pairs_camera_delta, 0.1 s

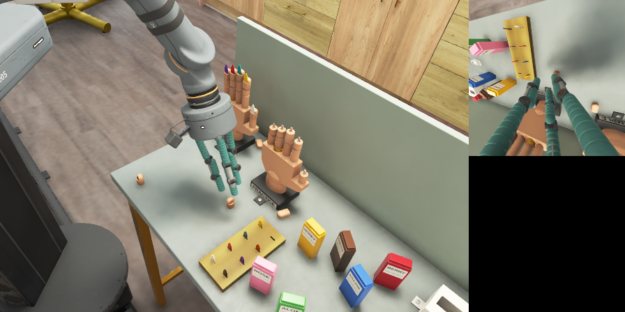R -9 63 782, 24 85 47, -95 12 29, 30. Base. Camera 682, 4 -70 -71

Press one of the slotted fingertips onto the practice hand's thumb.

position x=+1 y=+0 z=+2 rotation rx=+10.7 ry=-0.8 rz=+7.7 | base forward=+0 left=+0 turn_left=+0.0
